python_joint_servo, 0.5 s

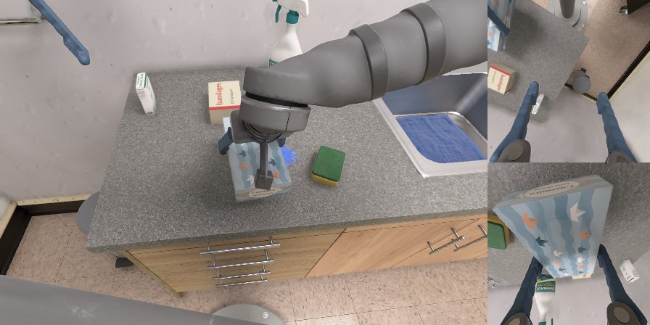R joints 114 14 -108 124 -132 81 -106, 451 50 106, 47 16 -87, -32 95 0, 115. L joints 151 68 -122 112 -112 136 -155, 384 381 300, 0 1 -100, -56 83 0, 124. Camera 93 11 509, 60 9 -80, 16 -99 0
right.servo_j([1.982, 0.240, -1.890, 2.156, -2.302, 1.408, -1.853])
right.gripper.move(0.115)
left.servo_j([2.642, 1.188, -2.123, 1.957, -1.955, 2.371, -2.701])
left.gripper.move(0.124)

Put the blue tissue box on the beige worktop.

right.servo_j([1.955, -0.140, -1.830, 1.869, -2.255, 1.490, -1.755])
right.gripper.move(0.111)
left.servo_j([2.642, 1.190, -2.123, 1.957, -1.954, 2.370, -2.701])
